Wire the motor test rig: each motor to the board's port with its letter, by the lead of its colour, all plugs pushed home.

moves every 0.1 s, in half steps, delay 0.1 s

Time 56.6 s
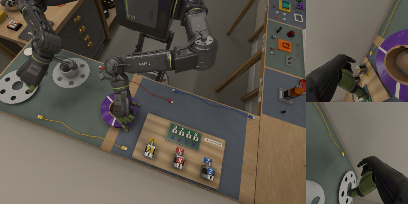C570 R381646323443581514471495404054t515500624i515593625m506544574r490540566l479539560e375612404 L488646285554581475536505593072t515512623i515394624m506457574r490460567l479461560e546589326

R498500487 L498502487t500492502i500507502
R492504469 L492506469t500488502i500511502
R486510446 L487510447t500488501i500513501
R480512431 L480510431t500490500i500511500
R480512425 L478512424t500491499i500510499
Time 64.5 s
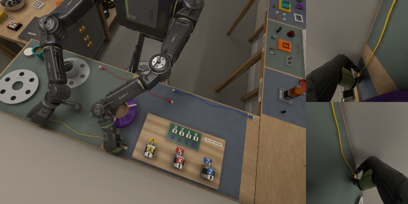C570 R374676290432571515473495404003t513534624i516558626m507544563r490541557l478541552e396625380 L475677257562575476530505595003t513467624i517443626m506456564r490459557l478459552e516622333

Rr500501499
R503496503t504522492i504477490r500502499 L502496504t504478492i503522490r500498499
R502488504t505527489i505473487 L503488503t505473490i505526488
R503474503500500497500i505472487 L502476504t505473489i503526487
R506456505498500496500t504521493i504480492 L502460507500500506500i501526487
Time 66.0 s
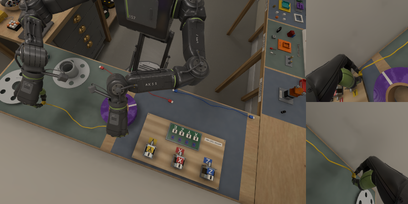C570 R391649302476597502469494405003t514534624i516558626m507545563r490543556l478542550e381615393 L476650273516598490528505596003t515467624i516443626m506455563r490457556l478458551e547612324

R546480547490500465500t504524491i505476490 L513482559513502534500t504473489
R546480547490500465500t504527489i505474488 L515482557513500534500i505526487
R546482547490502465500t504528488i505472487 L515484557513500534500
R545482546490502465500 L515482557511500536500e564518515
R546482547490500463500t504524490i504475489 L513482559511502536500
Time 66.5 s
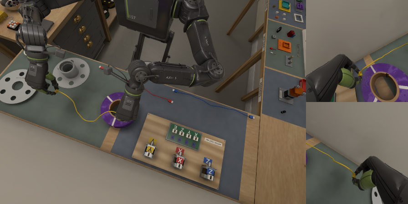C570 R404645314507599492466495406002t513534624i517558626m507545563r490543556l478542550e375618406 L478645289484599501527503596002t514466624i516443626m506455563r490457556l478458551e565617325

R545480549489500464500t506526490i504473488 L513482559513502534500
R544482548489500464500t506523491i503475489 L513484559513502534500
R545482546490500465500t506521492i504477490 L512484557513500534500
R546484547490500465500t505523491i504476489e486502556 L512484557513500534500t503480493i503519492
R546484547490500465500t504516495i503483494 L512484557513502534500t502487496i502512496
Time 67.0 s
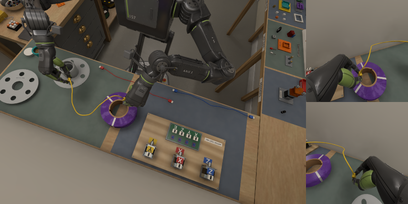C570 R416640325536592483464497407003t514534624i516558626m507545563r490543556l478542550e370621420 L480641303456589510527502596003t514466624i516443625m506455563r490457556l478458551e581623331

R546484547490500465500t503514496i503486495 L513486559511502536500
R546484547490500465500t503515495i503485494 L513486559510502535500
R539486541492500469500t503514496i502486495 L511488549509502529500i501514495
R529490530494500476500 L507490538509500521500
R517494517496500486500 L503494521505500512500
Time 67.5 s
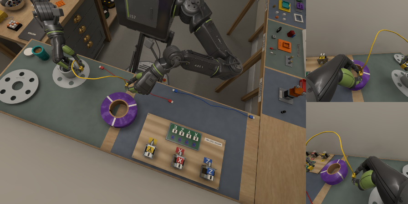C570 R429636336562574475463500407003t514534624i517558626m507545563r490543556l478542550e368621434 L482637318432571519527501596003t514467624i517442626m506455563r490457556l478458551e594629340

R508496506
L502498501
hold
hold
Rt501514495
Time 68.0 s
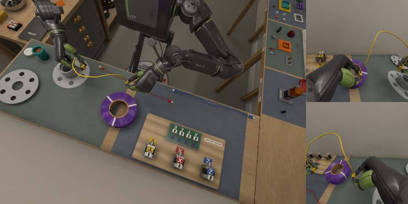C570 R431635338566570474463500407004t515533625i516558626m507545563r490543556l478542550e368620437 L482636320428566520527500596003t514467624i516442626m506455563r490457556l478458551e596629342

hold
Lt501487496
hold
hold
B500504500
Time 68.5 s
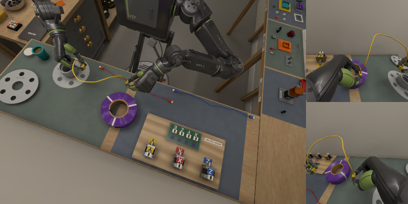C570 R431635338566570474463500407003t514534624i516558626m507545563r490543556l478542550e368620437 L482636320428566520527500596003t513467624i516442626m506455563r490457556l478458551e596629342

B500513500
B500526500
L511498499500500503500 B500539500
L513500498 B500549500
B500556500
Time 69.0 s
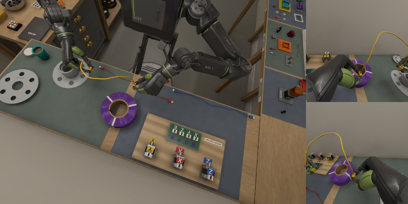C570 R442635335567570474463500407003t514534624i516558626m507545563r490543556l478542550e377621433 L494636317428566520527500596003t513467624i516442626m506455563r490457556l478458551e606629339

B500560500
B500561500
B500558500
B500552500
B500544500
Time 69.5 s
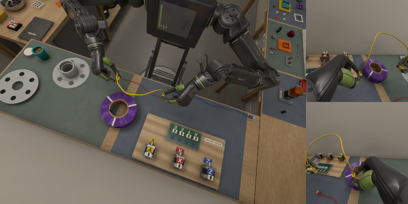C570 R473635324566570474463500407003t514534624i516558626m507545563r490543556l478542550e407620424 L524636306428566521527500596003t513467624i516442626m506455563r490457556l478458551e635630329

B500534500
R493500505498500499500 B500522500
R493500505
hold
hold
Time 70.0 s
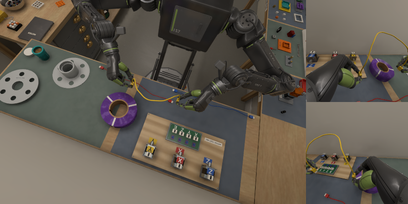C570 R485635320566570473463500407003t514534624i516558626m507545563r490543556l478542550e422620419 L537636302427566521527500596003t513467624i516442626m506455563r490457556l478458551e650630323

hold
hold
hold
Lt501488496
hold
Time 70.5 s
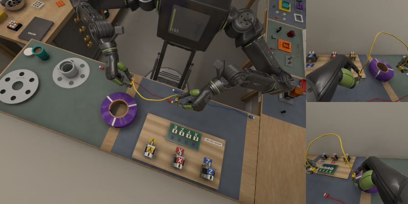C570 R484635320567570473463500407003t514534624i516558626m507545563r490543556l478542550e421620419 L536636302428566520527500596003t513467624i516442626m506455563r490457556l478458551e650630324

hold
hold
hold
hold
Rt501514496
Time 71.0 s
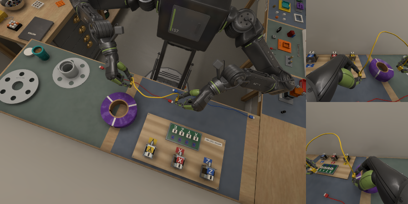C570 R484635320567570473463500407003t514534624i516558626m507545563r490543556l478542550e421620419 L536636302428566520527500596003t512467624i516443626m506455563r490457556l478458551e650630324

hold
R503498497 L501498498
R507500482 L503498487
R512502461 L506498471
R519506432 L512498449
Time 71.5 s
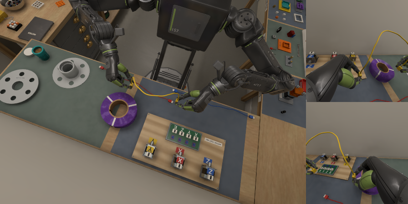C570 R485635317567570473463500407003t513534624i516558626m507545563r490543556l478542550e421621417 L536636300428566520527500596003t512467624i516443626m506455563r490457556l478458551e650630324

R524510410499502502500 L515498434502498501500
R527510400t502515495i502484494 L517500425
R529510398t503518494i503482493 L515500424
R529510398499502502500t503521493i504479492 L515498424500500500500
R527508397499504502500t503523491i504477490e547506408 L515498426
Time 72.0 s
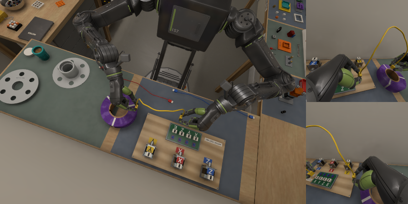C570 R492639292566570473463500407003t513534624i516558626m507545563r490543556l478542550e428629392 L539636281427566521527499596003t512467624i516443626m506455563r490457556l478458551e649629323

R526508399t504525490i503475489 L514498428500498500500
R527510397t508527489i501473487 L514498425
R526510399499504502500t511526490 L514500425503498500500
R523512402t512526489 L513500427
R517524412 L513502429e467494480
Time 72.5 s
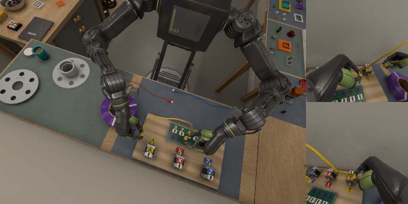C570 R498642267565571472461499408001t508535624i516557626m507545563r490543556l478542550e443630369 L543637263427565522526497596003t512467624i516443626m506455563r490457556l478458551e644629319

R510536430 L510510435e467498483
R502544457497502500500 L503526447e468506486
R496544480 L497542463t504484496i503516494
R494534495t507524491i504477490 L496540480t504486496i503515494
R497518500t506516495i503485494 L495530490t503487496i502513495
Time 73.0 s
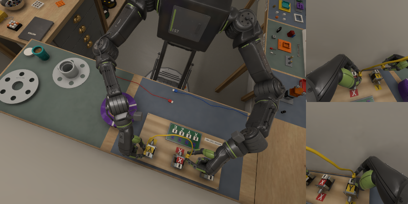C570 R501652250564571471460498408002t513534624i516557626m507545563r490543556l478542550e455631359 L544644246427565522526497596003t512467624i516443626m506455563r490457556l478458551e636630315

R499508504t505514496i502487496 L498514496
Rt504514496
Rt502514496i501486495
hold
hold
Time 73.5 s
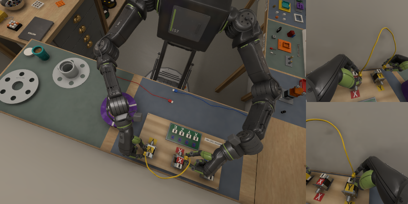C570 R501654250564571471460498408003t516534625i516559627m507545563r490543556l478542550e455633359 L544647244427565522526497596003t513467624i516443626m506455563r490457556l478458551e634632315

hold
R497496503 L496496505
R496496505
L496496505
hold
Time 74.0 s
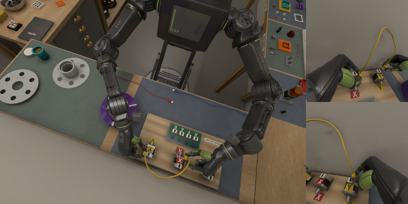C570 R500654250564571470460498408004t516533625i516558626m507545563r490543556l478542550e455633359 L544647245427565522526497597003t513467624i516443626m506455563r490457556l478458551e634632315

hold
R502498501t500514495
R507500501499498502500
R514502499497494503500
R518504497496492505500
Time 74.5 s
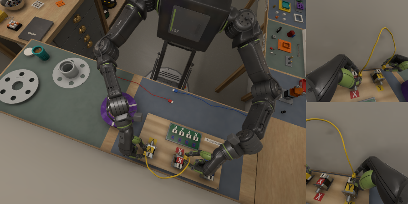C570 R501654250564571471461497408003t514534624i516558626m507545563r490543556l478542550e455633359 L544647245427565522526497597003t513467624i516443626m506455563r490457556l478458551e634631315

R520504496496494505500
R513504498497496503500
R507504501
R500502503
hold
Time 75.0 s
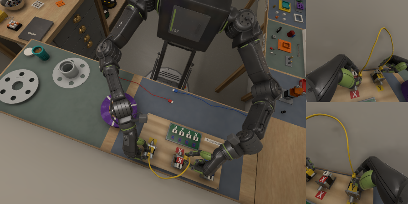C570 R505656249563572472465495406003t514534624i516558626m507545563r490543556l478542550e458634358 L544647245427565522526497597003t513467624i516443626m506455563r490457556l478458551e634631315

hold
R500500503503508500500
R502504501506512500500
R502502501504510501500
R500500503
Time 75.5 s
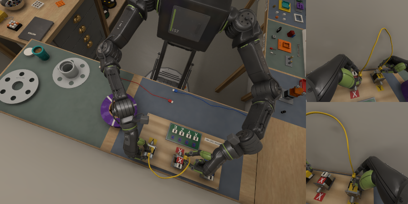C570 R505657248562573471460497408003t514533624i516558626m507545563r490543556l478542550e458634357 L544647245427565522526497597003t513467624i516443626m506455563r490457556l478458551e634631315

R500502503
R499506504
R499508504
R500510503t502517495i503483494
R500512503t502519493i503481492
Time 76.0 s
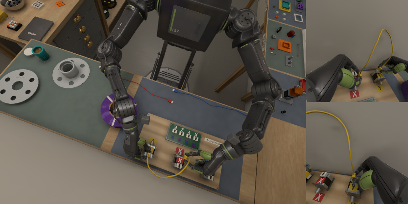C570 R505658249561573470459497409003t514534624i516558626m507545563r490543556l478542550e458634357 L544647245427565522526497597003t513467624i516443626m506455563r490457556l478458551e634631315

R500514503t502522492i503478491
Rt502525491i504476490
Rt502527489i501474488
Rt502530487i497475487
Rt504529488i501475488
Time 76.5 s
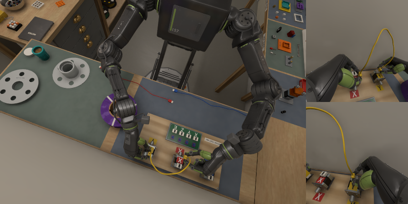C570 R505658249561573470459497409003t514533624i520556626m507545563r490543556l478542550e459635357 L543647245427565522526497597003t513467624i516443626m506455563r490457556l478458551e634632315

hold
hold
hold
hold
hold
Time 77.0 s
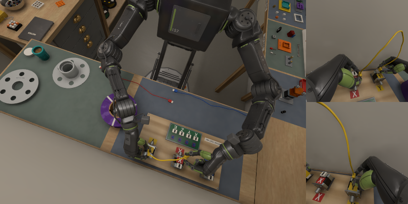C570 R505658249561573470459496409003t513533624i516556626m507545563r490543556l478542550e459634357 L543647245427565522526497597003t513467624i516443626m506455563r490457556l478458551e634632315

hold
R500512497
R498516496
R500518500
R502520504e499502502
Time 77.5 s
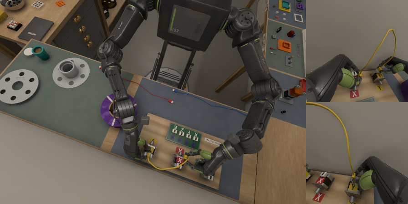C570 R505658248562573470459496409003t514533625i516556626m507545563r490543556l478542550e459634357 L544647245427565521526497597003t513467624i516443626m506455563r490457556l478458551e634632315

R502522504
R502522501
hold
hold
hold
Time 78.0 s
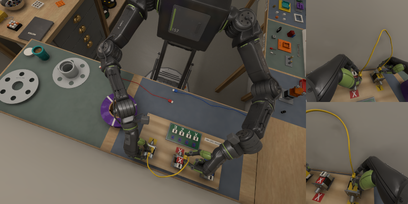C570 R505659248562572469459496409003t515533624i516556626m507545563r490543556l478542550e459634357 L543647245427565522526497597003t513467624i516443626m506455563r490457556l478458551e634632315

R499510502t502522492i503481492
R497500503t501508498i501493498
R497498503t500499500i500501500
R499496504t501497500i500503500
R502488504498496499500t501496500i500505500
R503478503495494496500t501496499i499507499m500498503r500498504l500498503
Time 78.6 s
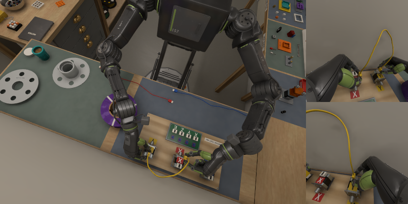C570 R505659248561573470459497409007t514530625i516558626m507546563r490543556l478542550e458634357 L544647244427565522526497597003t513467624i516443626m506455563r490457556l478458551e634632315

R504474501494494495500t500499500m500499504r500499504l501497504
R504476501495494496500t500501500i499503500m500500505r500498507l500499504
R503484503m500500504r500499504l500500502
R500492503498498499500i500499500m500498505r500500503l500500502
Rm499498504r500500502
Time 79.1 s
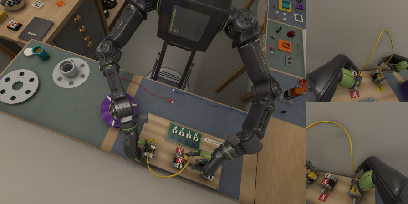C570 R506654248565571471464495407012t515529624i515566626m507544568r490541563l478540555e458633357 L544647245427565522526497597003t513467624i516443626m506455563r490457556l478458551e634631315

Rm499499503l500500502
Rm500500502r500500502
Rm500501502r500500502l501500502
R499500504
hold
Rm500501501l500499501
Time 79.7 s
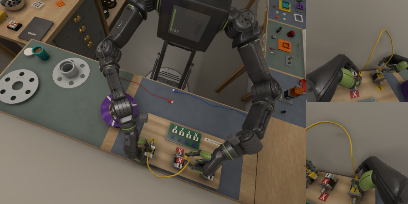C570 R506654248565570471464495407010t515529624i515565625m506543573r490541566l479540558e458633357 L544647245427565522526497597003t513467624i516443626m506455563r490457556l478458551e634632315

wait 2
R499498504t500505500i501495500
R498500506
Rt500505500i500495500
Rt500505500i500495500
R499498502i500495500
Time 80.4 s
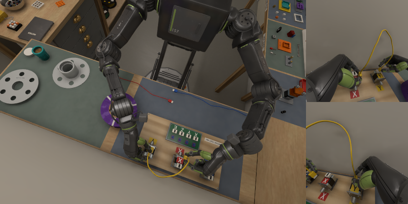C570 R506654249565570471464495407003t515534625i516559626m506544574r490541566l478539559e458633358 L544647245427565522526497597003t513467624i516443626m506455563r490457556l478458551e634632315

R499500502t500501500i500499500
R500506503t500505498i501495498m500500499r500500499
R500512503t500508497i501493497m500500497r500500497l501501498
hold
R500510503i501493498m500500497r500500497l501500497
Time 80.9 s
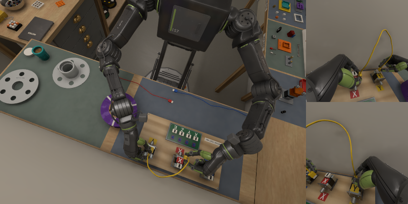C570 R506655249565570471464495407000t516535624i516557625m506544573r490541565l479539559e458634358 L544647245427565522526497597003t513467624i516443626m506455563r490457556l478458551e634631315

Rm500500497r500500497l500500498
Rm500500497l500500498
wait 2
R497510503
R497516503
R497520503
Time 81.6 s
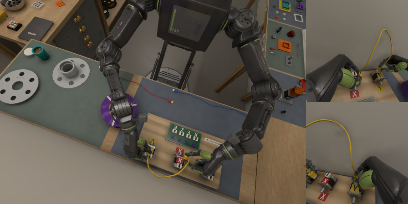C570 R506655248565570471464494407000t517536624i516557625m506544569r490541561l479540555e458634358 L544647245427565522526497597003t513467624i516443626m506455563r490457556l478458551e634632315

R500524500
R501528498
R502528504
R501526511
R497526510t498508498i501491497m500500499r499501499l500501499
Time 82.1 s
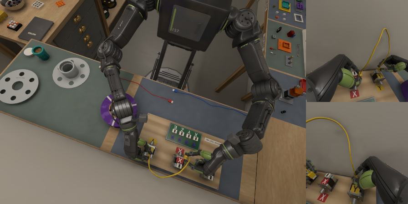C570 R506655248566569470464494407000t518537624i516558626m506544569r490541561l479540555e459634357 L544647245427565521526497597003t513467624i516443626m506455563r490457556l478458551e634632315

R492526506t498508498i501489496m500500498r499501498
R496526505t498509498i501487496m500500498l500501498
R502528504t498510497i501487496m500500498r500501498
R499528507
R497528510t497505498i501491497m500500499
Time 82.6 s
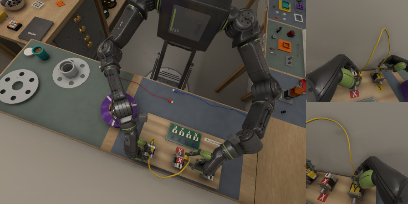C570 R506655248566569469464493407000t518538624i516558626m507544566r490542559l478541553e458635358 L544647245427565521526497597003t513467624i516443626m506455563r490457556l478458551e634632315

R495528506
R493528502m500500501r500500501l500499501
R497528503
R500528506t498508498i501490497
Rt498509497i501489496
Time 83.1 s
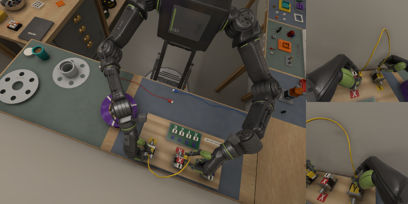C570 R506656248566569470464493407000t518537624i517558626m507544566r490542559l478540554e458635358 L544647245427565521526497597003t513467624i516443626m506455563r490457556l478458551e634632315

Rt498510497i501488496m500500499r500500499l501501499
Rt498511497i501487496
Rt498509498i501489497m500500498
R498526506t498506498i501492497m499500500
R499518504m500500501r500500501l500500501 Lt504486496i502512496
R499508504
R499500504
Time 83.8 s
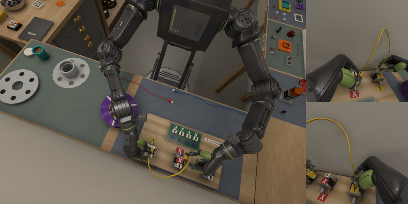C570 R506655248566569470464494407000t518537624i517558625m506544566r490542559l479541553e458635358 L544647245427565522526497597003t513467624i516443626m506455563r490457556l478458551e634632315

R499496504t498507498i501491498m500500502r500499501l500499501
R499496504
hold
hold
R499504504
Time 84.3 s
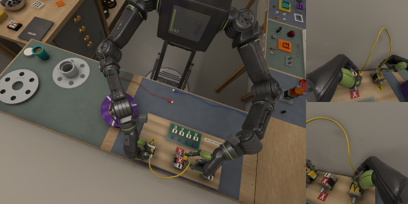C570 R506655248565570471464495407000t517538624i516556626m507544568r490541560l478540554e458634357 L544647245427565522526497597003t514467624i516442626m506455563r490457556l478458551e634631315

R499510504
R499510504 Lt501487496
R499510504
hold
hold
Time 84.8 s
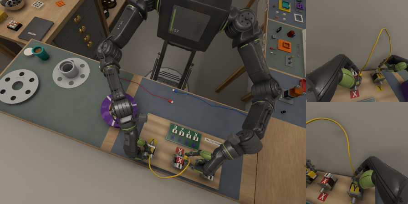C570 R506655248565570470464494407000t517538624i517556626m507544568r490541560l478540554e458634358 L544647245427565521526497597003t513467624i516442626m506455563r490457556l478458551e634632315

R499510504
hold
R499516504
R499522504
R499526502e504502498
R500528500504500501500
R499528504
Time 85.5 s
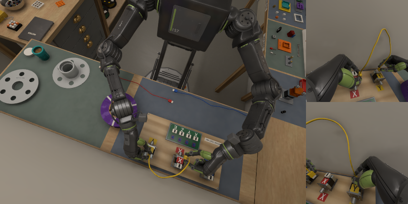C570 R506655248566569470464494407000t518538624i517556626m507544568r490541560l478540554e458634358 L544647245427565521526497597003t513467624i516442626m506455563r490457556l478458551e634631315

R501528508
R498528509
R494528508
R498530506
R503530503
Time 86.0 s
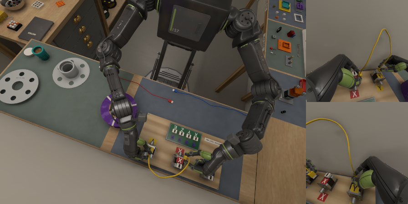C570 R506656248566569470464494407000t518538624i517556626m506544568r490541560l478540554e458634358 L544647245427565522526497597003t513467624i516442626m506455563r490457556l478458551e634632315

R502530507
R498530509
R496530505
R494528500
R496528502
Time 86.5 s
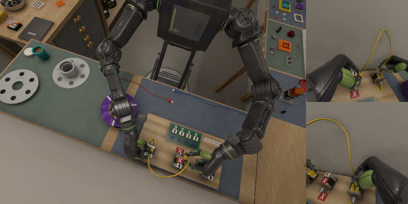C570 R506656249566569470464494407000t518537624i517556626m506544568r490541560l478540554e458634358 L544647245427565522526497597003t513467624i516442626m506455563r490457556l478458551e634632315

R499528504
hold
hold
hold
R499524504
R499520504503500503500t497504499i499499499m500499501r500500502l501500502
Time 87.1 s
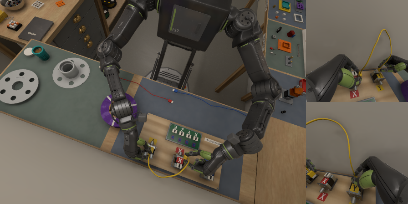C570 R506656248566569470464494407000t518536624i517555625m506544568r490541560l478540554e458634358 L544647245427565522526497597003t513467624i516442626m506455563r490457556l478458551e634632315

R497512503502500501500t497496500i498506500m500499504l501499503
R495502506t497491500i498511500m500500506r500500502l501498503
R486488507500500500500t497491500i498512501r500500502l500499503
R477472512i498512501r500500502 L500498506
R479456524t500498500i499505500r500500502 L509498518
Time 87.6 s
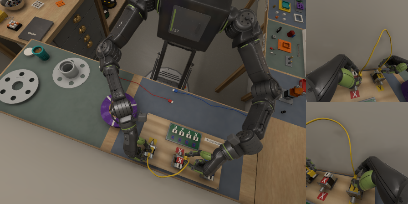C570 R506656249566569470464494407007t516531624i516561625m507543573r490541563l479538558e457634358 L544647245427565522526497597003t513467624i516442626m506455563r490457556l478458551e634632315

R482452540i500501500r500500502l500501501 L523502535502498501500
R501460561502500501500i500499500 L541508556502496501500
R521472581r500499501e456500539 L554514572500496503500
R537492586503500500500i500499500e465506535 L559516576502496504500t503485496i503515495
R546510581 L554520572t503483494i503517493
